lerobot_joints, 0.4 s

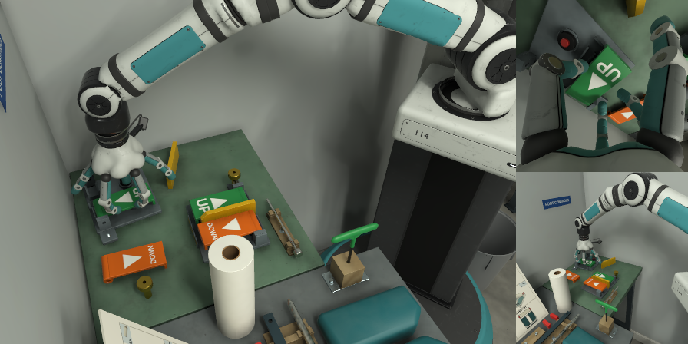R joints 50 60 62 0 57 -99, 505 -535 59, 1 -2 -100, 66 75 -1, 65, tips 0 -45 146, 96 -31 142, 20 29 146, -23 34 146, -103 -34 138. Torso joints 678. Base. Camera 918 59 754, -61 -40 -69, -54 84 0
{"j1.pos": 50.2, "j2.pos": 59.6, "j3.pos": 61.9, "j4.pos": -0.2, "j5.pos": 57.2, "j6.pos": -98.6, "grip.pos": 41, "thumb_x.pos": 0.0, "thumb_y.pos": -45.4, "thumb_z.pos": 145.7, "index_x.pos": 95.5, "index_y.pos": -31.1, "index_z.pos": 141.8, "middle_x.pos": 19.9, "middle_y.pos": 28.5, "middle_z.pos": 145.6, "ring_x.pos": -23.4, "ring_y.pos": 33.8, "ring_z.pos": 145.8, "little_x.pos": -103.1, "little_y.pos": -33.6, "little_z.pos": 137.6, "t1.pos": 678.4, "forward.pos": 0.0, "left.pos": 0.0, "turn_left.pos": 0.0}

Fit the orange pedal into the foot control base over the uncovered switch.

{"j1.pos": 48.8, "j2.pos": 56.9, "j3.pos": 63.8, "j4.pos": -0.3, "j5.pos": 58.2, "j6.pos": -67.8, "grip.pos": 57, "thumb_x.pos": 0.0, "thumb_y.pos": -55.0, "thumb_z.pos": 146.6, "index_x.pos": 112.0, "index_y.pos": -36.7, "index_z.pos": 129.7, "middle_x.pos": 31.3, "middle_y.pos": 43.1, "middle_z.pos": 146.4, "ring_x.pos": -31.4, "ring_y.pos": 43.3, "ring_z.pos": 146.6, "little_x.pos": -112.0, "little_y.pos": -36.3, "little_z.pos": 129.8, "t1.pos": 678.3, "forward.pos": 0.0, "left.pos": 0.0, "turn_left.pos": 0.0}
